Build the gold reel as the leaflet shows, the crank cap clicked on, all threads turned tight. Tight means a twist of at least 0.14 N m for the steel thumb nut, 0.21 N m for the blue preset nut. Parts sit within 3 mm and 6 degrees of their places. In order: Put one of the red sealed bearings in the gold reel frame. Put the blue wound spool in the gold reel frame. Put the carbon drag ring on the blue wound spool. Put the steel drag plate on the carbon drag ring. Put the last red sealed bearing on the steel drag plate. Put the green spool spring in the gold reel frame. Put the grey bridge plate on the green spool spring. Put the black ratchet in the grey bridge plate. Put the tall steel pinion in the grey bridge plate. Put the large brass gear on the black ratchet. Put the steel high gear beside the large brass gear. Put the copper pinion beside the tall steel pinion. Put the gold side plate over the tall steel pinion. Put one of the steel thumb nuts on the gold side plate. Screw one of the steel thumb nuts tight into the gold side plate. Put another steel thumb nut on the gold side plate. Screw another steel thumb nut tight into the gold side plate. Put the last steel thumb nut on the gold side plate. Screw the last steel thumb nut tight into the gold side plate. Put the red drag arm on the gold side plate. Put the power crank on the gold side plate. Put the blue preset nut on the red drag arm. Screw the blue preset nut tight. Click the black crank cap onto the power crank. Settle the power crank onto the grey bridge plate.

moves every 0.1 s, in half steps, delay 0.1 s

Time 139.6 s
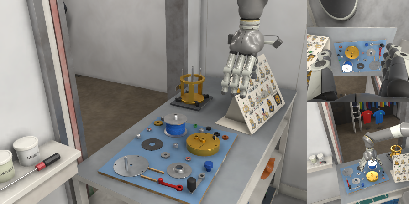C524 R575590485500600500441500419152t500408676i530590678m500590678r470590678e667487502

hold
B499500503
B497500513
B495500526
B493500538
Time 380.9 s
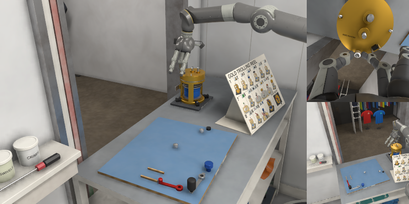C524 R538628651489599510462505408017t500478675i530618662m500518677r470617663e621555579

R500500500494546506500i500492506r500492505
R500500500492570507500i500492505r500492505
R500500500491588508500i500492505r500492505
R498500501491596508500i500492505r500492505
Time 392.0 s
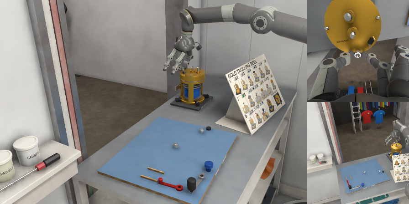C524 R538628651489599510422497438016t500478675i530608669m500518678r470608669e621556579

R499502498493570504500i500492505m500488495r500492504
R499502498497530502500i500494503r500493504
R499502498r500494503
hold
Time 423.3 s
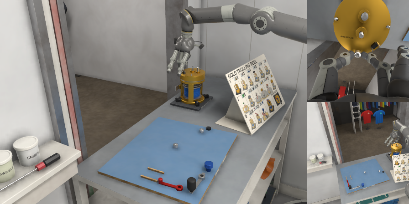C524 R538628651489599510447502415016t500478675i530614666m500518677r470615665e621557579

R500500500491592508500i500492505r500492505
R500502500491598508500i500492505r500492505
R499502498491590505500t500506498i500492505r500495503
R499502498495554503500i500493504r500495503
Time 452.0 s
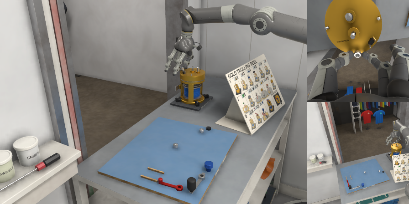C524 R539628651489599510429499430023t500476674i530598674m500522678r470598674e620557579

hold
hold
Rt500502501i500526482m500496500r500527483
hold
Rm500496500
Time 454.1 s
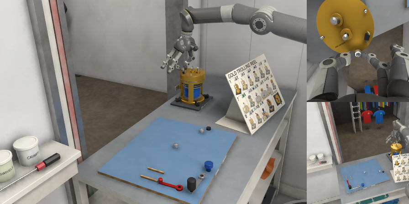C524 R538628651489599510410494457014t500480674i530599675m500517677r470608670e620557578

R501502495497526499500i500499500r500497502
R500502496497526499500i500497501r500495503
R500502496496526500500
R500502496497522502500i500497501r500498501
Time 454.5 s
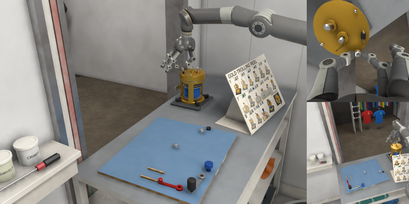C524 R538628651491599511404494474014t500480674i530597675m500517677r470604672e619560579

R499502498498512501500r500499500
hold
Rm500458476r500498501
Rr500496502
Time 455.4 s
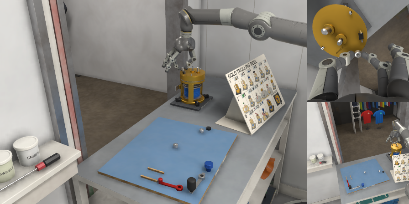C524 R539628651491599510402493481018t500479674i530594676m500520677r470600674e619563579

R497502499504452500500
R500502500505434497500
R499502503507428496500
R499502503507442496500
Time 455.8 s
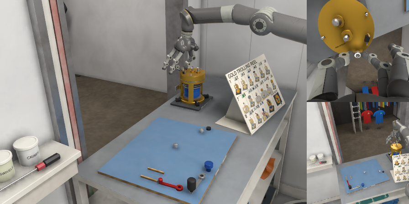C524 R539628651489599510417496445020t500477674i530594676m500521677r470601674e620557578

R498500501503470498500
R497500499502492499500
hold
hold
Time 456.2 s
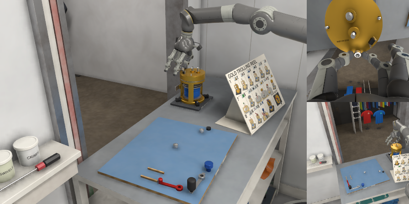C524 R538628651489599510429499429020t500477674i530594676m500520677r470601674e620556579

R500500500t500495502i500530481m500497501r500524483
hold
Rt500496502i500523484m500496501
Rm500495500
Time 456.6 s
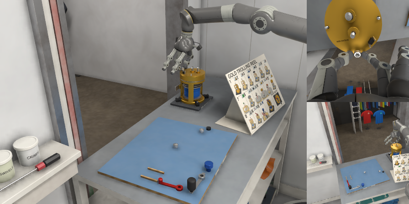C524 R538628651488599510429499429021t500474675i530620661m500519678r470621660e620556578

Rt500508498i500499500m500485494r500500501
Rt500520492i500496504m500470484r500495504
Rt500529487i500493506m500457473r500493506
Ri500492506m500459474r500492506
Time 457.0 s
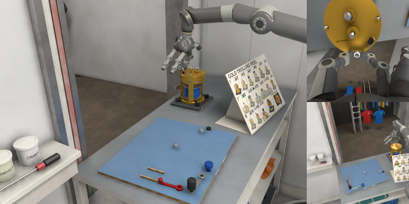C524 R538628650489599510429499429015t500477674i530621660m500515677r470621660e620556578

R501500502500502500500t500527488i500492506m500458474r500492506
R501500502498508501500i500492506r500492506
R503500501498516501500i500492505r500492505
R503500501498522504500i500492505r500492505
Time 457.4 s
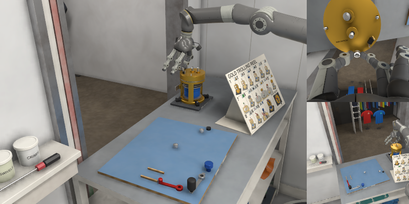C524 R538628651489599510426498432014t500478674i530611668m500515677r470611667e620557579

R503502501498524504500i500493505r500492505
R503502501497526502500i500492504r500492505
R503502501497526502500i500496502r500492504
R503502501497526502500i500500499r500494503
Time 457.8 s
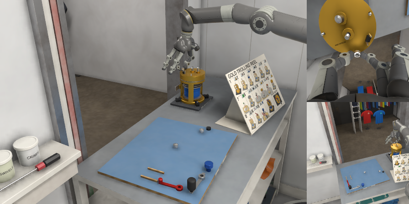C524 R538628651489599510416496446014t500478674i530601674m500516677r470602673e620556578

R503502498495528503500i500497501r500495502
R503502498495528503500
R502502496497526502500i500494503r500497501
R502502496497526499500
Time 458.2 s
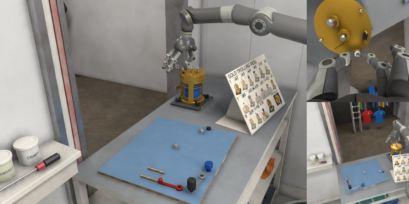C524 R538628651489599510407493463014t500478674i530598675m500516677r470596676e620558579

R502502496497528499500
R502504499497528499500
R503502498497522499500
R502502499498512501500
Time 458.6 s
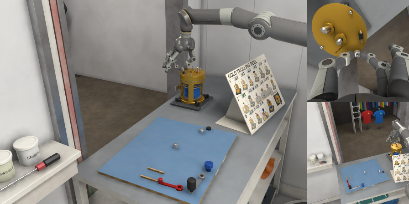C524 R538628651491599511402494481014t500478674i530595676m500516677r470594676e619562579

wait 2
Rt500521492m500465481
Rt500508497m500485494
Rt500499500m500501500
Rt500498500m500501500
Rt500497500m500502500
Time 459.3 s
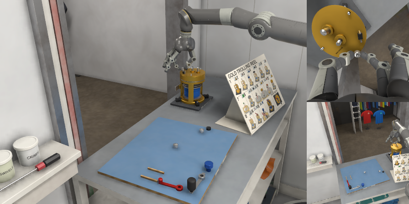C524 R538628651491599511402493484017t500477674i530595676m500518678r470594676e619562579

Rt500496500m500502499
Rt500496500
Rt500496501
Rt500496501
R502492499t500496501
R503478498t500496501
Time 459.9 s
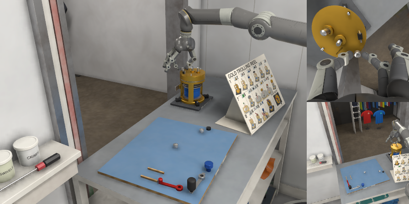C524 R538628651491599511401493484023t500474674i530595676m500521677r470594676e619562579

R503452486500496500500t500499500i500504498m500502500r500504498
R501434471499490498500t500501501i500516491m500504501r500515492
R496452446497482499500i500519489m500504501r500517491e495420456
R491486426496472498500i500518489r500520487
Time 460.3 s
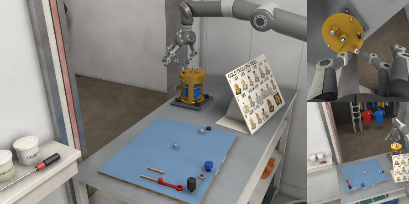C524 R539617646491599510403493479027t500472675i530605671m500523678r470603672e619552576

R485504413498466497500t500500501i500514489m500502500r500516489
R482514399498460497500i500510492r500511492
R485522390497458495500r500506495
R489526385497458495500i500503497
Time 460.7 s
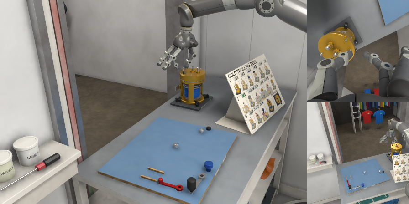C524 R536619626491599505412495453029t500472676i530623659m500525678r470622659e619535563

R497530385499458494500i500501499r500502498
R507532386499460494500
R514534387498462497500
R519534388498464497500
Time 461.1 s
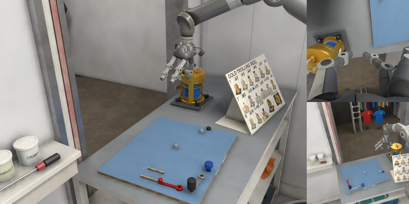C524 R536626600494600502431497428030t500472676i530625657m500526678r470624657e620525552

R525534390499466494500
R528536390499468494500
R530538391498468497500
R532538394500470496500e508476458
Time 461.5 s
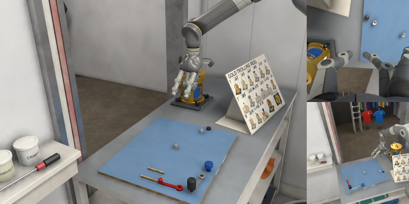C524 R543634575497600500452499412030t500472676i530625657m500526678r470624657e623516543

R533544399500470496500e500486458
R527560409500474496500
R521572429501480497500
R514578457499488498500
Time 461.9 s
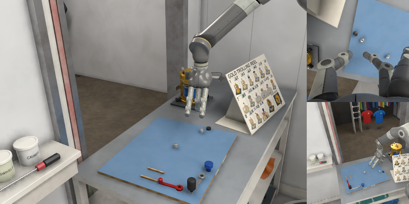C524 R550646554500600500472500404030t500472676i530625657m500526678r470624657e623513534

R507574477497494499500
R502554492
R502532499
R501512502501500502500
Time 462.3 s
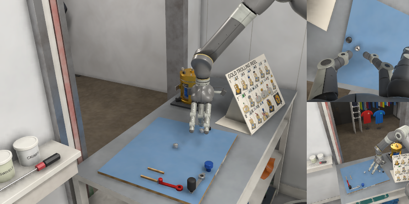C524 R551660550500600500476500403030t500472676i530625657m500526678r470624657e618519534

hold
hold
hold
R500510500t500499500
R502522499
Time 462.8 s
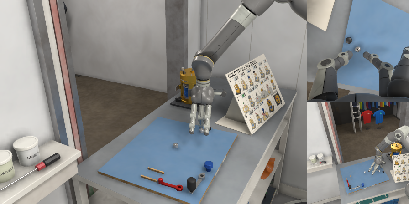C524 R551661550500600500476500403030t500472676i530625657m500526678r470624657e618520534

R502534499
R500538500
R500534500
R500524500
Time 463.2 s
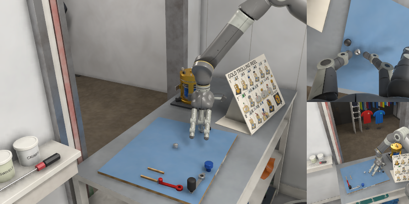C524 R551667550500600500476500403030t500472676i530625657m500526678r470624657e615524535

hold
R501502502
hold
hold
Rt500504500m500496500
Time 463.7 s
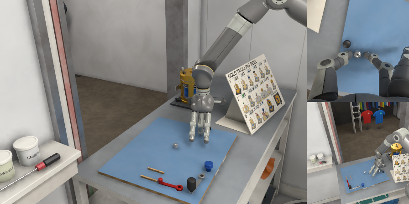C524 R551670550500600500476500403030t500472676i530625657m500526678r470624657e614526535

hold
Rt500505500m500495500
Rt500505500m500495500
Rm500495500
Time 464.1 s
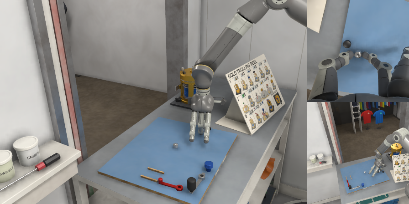C524 R551670550500600500476500403022t500476676i530625657m500521678r470624657e614526535

Rt500505500m500495500
Rt500503499i500499501m500496498r500499501
Rt500507497i500495504m500488495r500494505
Rt500512495i500493506m500481492r500493506
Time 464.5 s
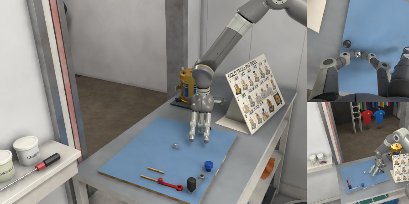C524 R551670550500600500476500403018t500477676i530624657m500519678r470624658e614526535

Rt500513495i500493506m500481492r500492506
Ri500492506m500481492r500492506
R499494498i500492506r500492506
R500486500i500492506r500492505
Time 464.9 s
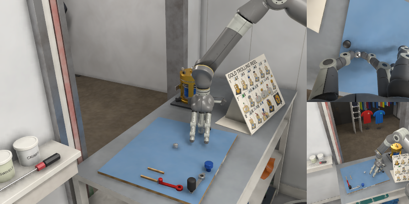C524 R551670550500600500476500403016t500479675i530615665m500518677r470614665e614526535

R500478500i500492505r500492505
R500472500i500492505r500492505
R500472500r500492505
R500478500i500494503r500492504
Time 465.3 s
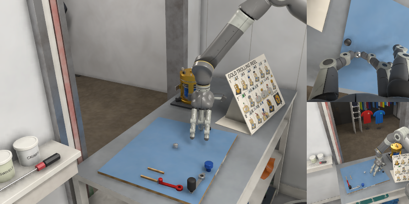C524 R551665550500600500476500403016t500479675i530605672m500518677r470604672e615523535

R500488500
Ri500496502r500496502
Ri500496502r500496502
hold
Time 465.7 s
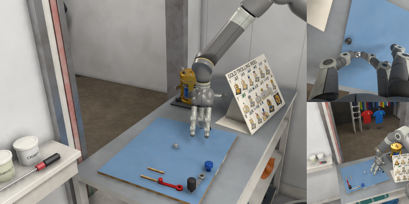C524 R551663550500600500476500403016t500479675i530600674m500518677r470597675e617521535

R501498502
R497492511i500498501r500499500
R494484525
R487468548
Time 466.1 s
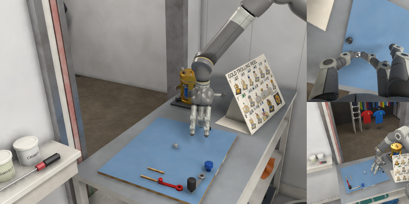C524 R551662551500600500476500403016t500479675i530597676m500518677r470594677e617521535

R480454568500502500500e506498522
R473442584500504500500
R470436595499506498500
R470434602
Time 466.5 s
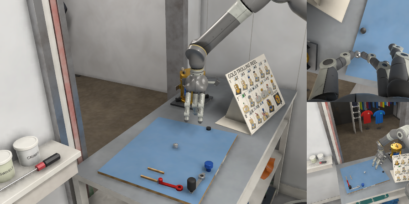C524 R545651567500600500474500403016t500479675i530596676m500518677r470594676e619520540

R473434603500504500500
R479432601501506502500
R487434603
R501438607500504500500
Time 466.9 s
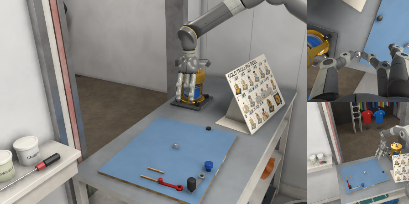C524 R540636590500600500471500404016t500479675i530596676m500518677r470594676e620523550

R511440608500506500500
R524442607500508500500
R534446603500506500500
R537462592502506499500
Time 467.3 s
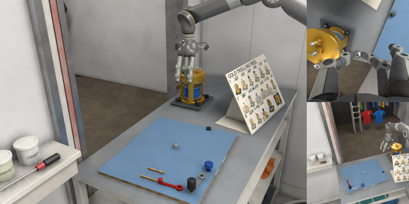C524 R543623613500600499467499406016t500479675i530596676m500518677r470594676e622527560

R531482575
R516506546
R506520517500502500500
R500518500
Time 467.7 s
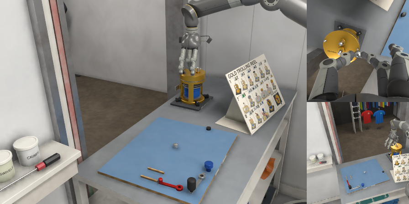C524 R548621627500600499464500407016t500479675i530596676m500518677r470594676e624531568

R499504498
hold
hold
R499508498
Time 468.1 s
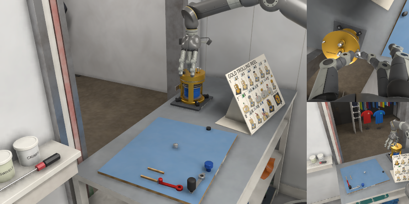C524 R548622627500600500464500407016t500479675i530596676m500518677r470594676e624532568

R497514499
R497518499
R500518500
R502518499
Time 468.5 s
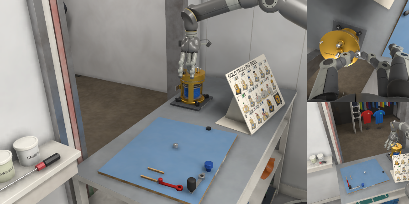C524 R547625627500600500464500407016t500479675i530596676m500518677r470594676e623533568

R502514499
R500508500
R500502500501506502500
R500502500501538502500
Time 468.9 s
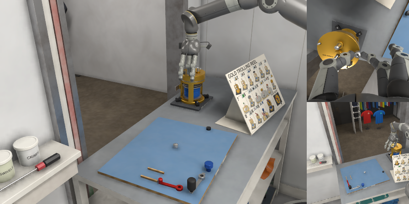C524 R548627627500600500463500407015t500479675i530596676m500517677r470594676e623534569

R498502501500572500500e485504483
R498502501500588500500
R500502500500592500500
R501502502500592500500
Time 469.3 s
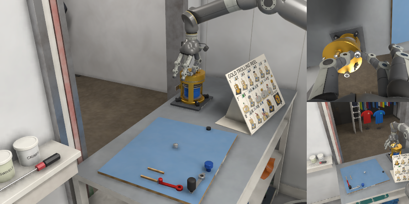C524 R548627627500600500421500439015t500478675i530596676m500517677r470594676e621533566

R501502502500590500500
R500500500500590500500
R500502500500590500500
R500502500500592500500
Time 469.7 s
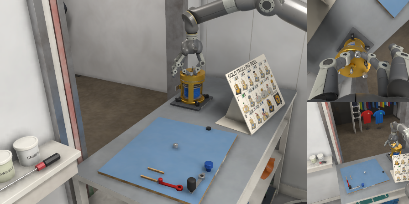C524 R548627627500600500400500504015t500478675i530596676m500517677r470594676e619534563

R502500499500584500500
R500502500500552500500
hold
hold
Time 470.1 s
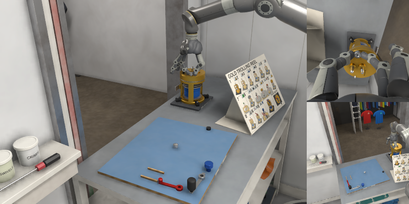C524 R548627627500600500415500552015t500478675i530596676m500517677r470594676e617535560

hold
Rt500506498m500491497
R500502500500492500500t500501500m500499500
R500502500500478500500t500498500m500501500
R500502500500462500500t500497500m500502500
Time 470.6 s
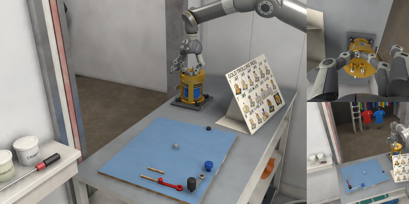C524 R548627627500600500413500550017t500478675i530596676m500518677r470594676e617535560

R500500500500436500500m500502500e503500510
R500500500500416500500t500498500
R502498499500408500500
R500498500500406500500i500504498m500502500r500504498
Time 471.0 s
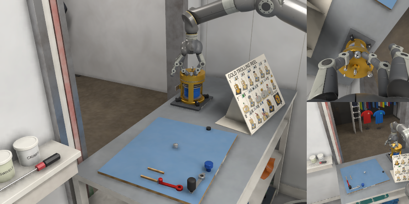C524 R548628627500600500400500506022t500475675i530596676m500521678r470594676e618535562

R500500500500406500500i500513493m500502500r500514493
R500500500500406500500i500517490m500502500r500520489
R500498500500406500500i500516490m500502500r500519488
R500500500500406500500t500499500i500513490r500515489
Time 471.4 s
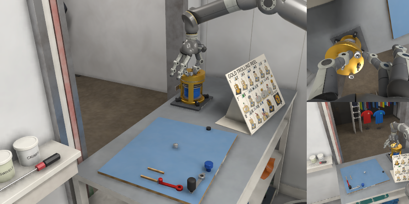C524 R548628627500600500421500439024t500475675i530607670m500522678r470607670e621533566

R500500500500406500500i500510492r500510492
R502500499502406499500i500505496r500507494
R500500500500406500500i500507494
R500500500500414500500i500505496e505502509
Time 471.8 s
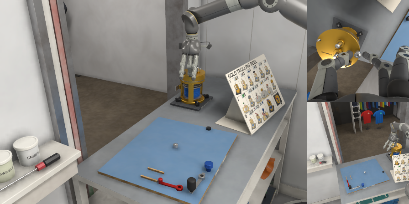C524 R548628627500600500482500402026t500474676i530619662m500524678r470622659e624533569

R500500500500448500500i500503497r500501499
R500500500500482500500
Ri500503497
hold
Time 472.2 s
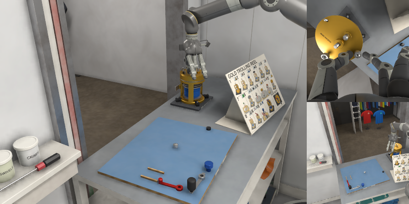C524 R548628627500600500524500403027t500474676i530622660m500524678r470624657e625533571

Rt500503500i500503497m500497500
Rt500504500m500496500
Rt500504500m500496500
Rt500504500m500496500
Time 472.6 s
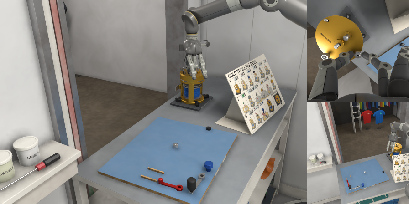C524 R548628627500600500523500403020t500477676i530621660m500521678r470624657e625533571

Rt500504500m500499500
Rt500501500m500498499
Rt500503499i500502499m500493498r500497503
Rt500506498i500497502m500488496r500494505
R502500499500504500500t500507497i500493506m500488496r500492506
R500500500500524500500t500508497i500492506m500488496r500492506
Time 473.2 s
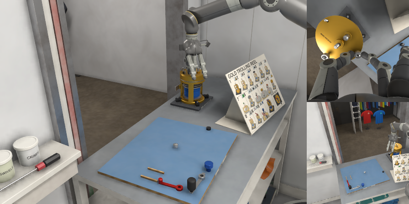C524 R548628627500600500523500403017t500478676i530619662m500519678r470620660e625533571

R500500500500546500500i500492506r500492506
R500498500500568500500i500492505r500492505
R500498500500586500500i500492505r500492505
R500500500500592500500i500492505r500492505
